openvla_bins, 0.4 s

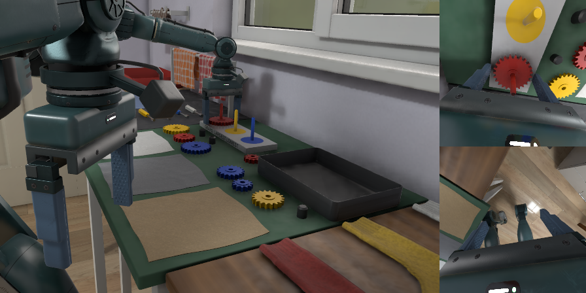R -125 73 390, -3 95 32, -23 30 -92, 110. L 4 -84 1174, -4 95 31, -90 11 -43, 89. Base. Camera 327, 3 -95 -32

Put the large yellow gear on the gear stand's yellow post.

128 128 128 128 128 128 255 129 106 121 128 128 128 206 128 128 128
